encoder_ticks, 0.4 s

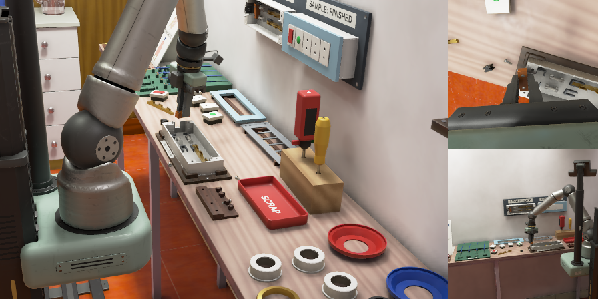R joints -24 29 35 108 -11 47 42, 320 402 75, -9 10 -99, 35 -93 -13, 15. Torso joints 411. Base. Camera -50 -1048 619, 29 87 -40, 95 -31 3
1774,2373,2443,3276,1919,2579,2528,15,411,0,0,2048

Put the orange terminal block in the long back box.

1797,2313,2414,3393,1998,2467,2658,6,411,0,0,2048
